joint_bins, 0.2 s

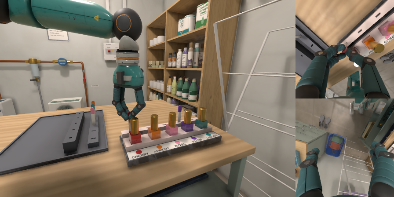R joints 155 -13 116 111 50 98 27, 329 -270 377, 0 0 -100, 0 100 0, 126, tips 0 -75 146, 12 74 147, -12 74 147. L joints 71 90 -66 120 -92 82 -21, 383 358 100, 5 9 -99, 35 -93 -7, 0, tips 0 8 145, 12 -7 147, -12 -4 145. Torso joints 484. Base. Head 45 14. Camera 174 66 240, 68 69 -25, 71 -70 0

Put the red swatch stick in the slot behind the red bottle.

128 128 128 128 128 128 128 255 128 128 128 128 128 128 128 128 128 128 128 128 128 128 128 128 5 128 131 128 128 126 128 128 125 128 128 128 128 128 128 128
